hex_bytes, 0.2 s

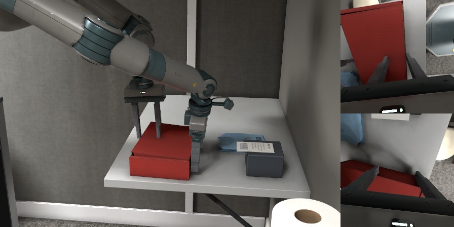R 85 588 1272, -2 97 23, -16 23 -96, 115. L -73 550 1363, 8 100 -1, -99 8 13, 56. Base. Camera 634, 0 33 94, 100 0 0

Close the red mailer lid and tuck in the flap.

8008008008008008001AA8018078257DE8027FF907800800800
